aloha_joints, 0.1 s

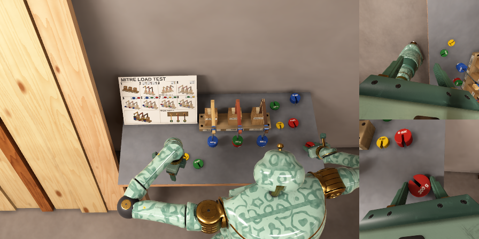R joints 5 73 -51 100 4 -26 -93, 384 -446 20, 64 1 -77, 2 -100 1, 55. L joints 84 71 -75 130 137 -122 -24, 332 301 310, -6 0 -100, 83 -56 -5, 78. Torso joints 418. Base. Camera -320 385 1961, 48 -9 -87, -26 -96 -5
[1.465, 1.245, -1.305, 2.265, 2.384, -2.131, -0.411, 0.71, 0.082, 1.267, -0.885, 1.741, 0.074, -0.461, -1.630, 0.50, 0.418, 0.000, 0.000, 0.000]

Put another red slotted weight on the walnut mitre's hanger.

[1.465, 1.245, -1.305, 2.265, 2.384, -2.131, -0.411, 0.71, 0.080, 1.281, -0.883, 1.762, 0.085, -0.476, -1.622, 0.41, 0.418, 0.000, 0.000, 0.000]
